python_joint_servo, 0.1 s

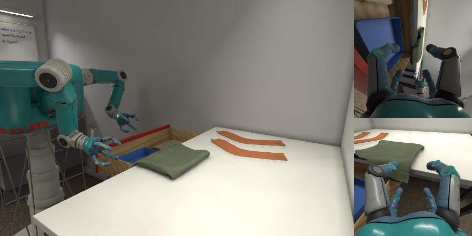R joints 104 3 -137 108 19 -95 -64, 487 -52 843, 97 8 -22, -9 -71 -69, 76, tips 0 -45 123, 44 0 123, 0 44 123, -44 0 123. L joints 15 94 -80 139 -72 -54 -4, 330 339 856, 92 -31 -25, 40 62 68, 73, tips 0 43 123, 43 0 123, 0 -43 123, -43 0 123. Torso joints 405. Base. Camera 1026 -749 1177, -35 91 -21, 93 36 2
right.servo_j([1.810, 0.052, -2.388, 1.884, 0.333, -1.659, -1.114])
right.gripper.move(0.076)
right.move_thumb(0.000, -0.045, 0.123)
right.move_index(0.044, 0.000, 0.123)
right.move_middle(0.000, 0.044, 0.123)
right.move_ring(-0.044, 0.000, 0.123)
left.servo_j([0.270, 1.637, -1.399, 2.426, -1.253, -0.951, -0.071])
left.gripper.move(0.073)
left.move_thumb(0.000, 0.043, 0.123)
left.move_index(0.043, 0.000, 0.123)
left.move_middle(0.000, -0.043, 0.123)
left.move_ring(-0.043, 0.000, 0.123)
torso.move(0.405)
base.move(0.000, 0.000, 0.000)

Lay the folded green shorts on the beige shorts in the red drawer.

right.servo_j([1.801, 0.039, -2.383, 1.861, 0.344, -1.663, -1.123])
right.gripper.move(0.066)
right.move_thumb(0.000, -0.038, 0.122)
right.move_index(0.035, 0.000, 0.122)
right.move_middle(0.000, 0.036, 0.122)
right.move_ring(-0.036, 0.000, 0.122)
left.servo_j([0.315, 1.562, -1.376, 2.434, -1.140, -0.936, -0.186])
left.gripper.move(0.075)
left.move_thumb(0.000, 0.045, 0.123)
left.move_index(0.045, 0.000, 0.123)
left.move_middle(0.000, -0.044, 0.123)
left.move_ring(-0.045, 0.000, 0.123)
